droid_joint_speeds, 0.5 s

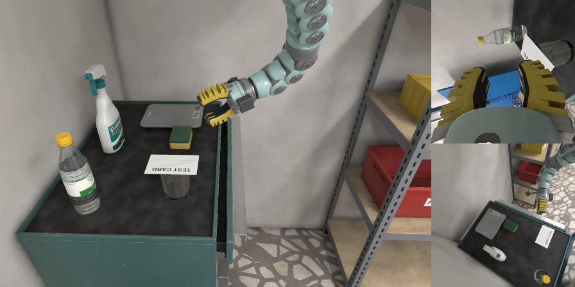R joints 55 -14 21 8 -8 30 -63, 188 -117 1168, 86 -41 -31, -30 8 -95, 41. Torso joints 1039. Camera 618 383 1522, -55 -60 -57, -73 68 -1

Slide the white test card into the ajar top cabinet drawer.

[-0.36, 0.08, -0.06, -0.14, -0.30, 0.19, -0.08, 0.54, 0.000]
